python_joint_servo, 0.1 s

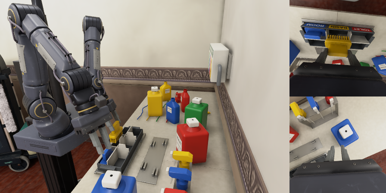R joints -57 21 -80 115 3 32 -3, 439 -342 252, 35 -13 -93, -35 -94 0, 20. L joints -59 40 -5 122 -57 33 -76, 328 -51 157, 39 1 -92, 0 100 1, 63. Torso joints 582. Base. Camera 707 -747 593, -28 89 -35, 96 28 -4
right.servo_j([-0.988, 0.360, -1.391, 2.006, 0.056, 0.553, -0.046])
right.gripper.move(0.020)
left.servo_j([-1.024, 0.704, -0.079, 2.137, -0.993, 0.583, -1.332])
left.gripper.move(0.063)
torso.move(0.582)
base.move(0.000, 0.000, 0.000)

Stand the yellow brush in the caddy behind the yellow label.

right.servo_j([-0.990, 0.359, -1.393, 2.007, 0.055, 0.553, -0.045])
left.servo_j([-1.033, 0.724, -0.094, 2.142, -1.018, 0.561, -1.302])
left.gripper.move(0.053)
